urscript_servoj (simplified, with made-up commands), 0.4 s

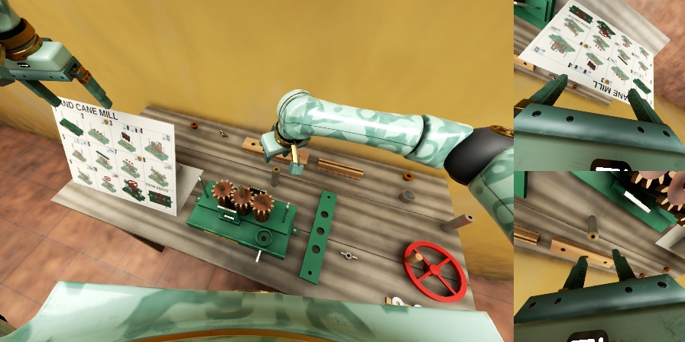R joints 76 22 -86 99 86 -93 80, 492 -28 171, 28 15 -95, -44 90 1, 46. L joints 122 69 -112 96 128 -103 58, 484 425 340, 15 1 -99, -1 100 1, 110. Torso joints 375. Base. Camera 125 4 621, 57 4 -82, 6 -100 0
right: servoj([1.3312, 0.3834, -1.4987, 1.7237, 1.4939, -1.6181, 1.3881])
right: rq_move(148)
left: servoj([2.1316, 1.2022, -1.9471, 1.6794, 2.2285, -1.7934, 1.0159])
left: rq_move(0)
set_torso([0.375])
set_base([0.000, 0.000, 0.0000])

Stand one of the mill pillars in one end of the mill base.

right: servoj([1.2384, 0.3925, -1.5063, 1.6536, 1.3542, -1.4954, 1.2405])
set_base([0.000, 0.000, -0.0001])
